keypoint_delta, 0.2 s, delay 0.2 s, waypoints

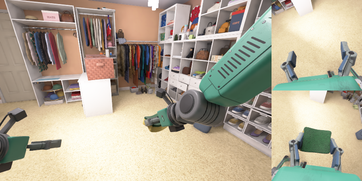R 82 268 388, -31 64 70, 91 0 41, 71. L -316 289 285, -5 64 76, 100 0 7, 116. Base. Head -14 20. Camera 421, 0 34 94, 100 0 0

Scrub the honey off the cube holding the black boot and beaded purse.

R499502503504499502496500498 L498501503502501499502502501 B553495473
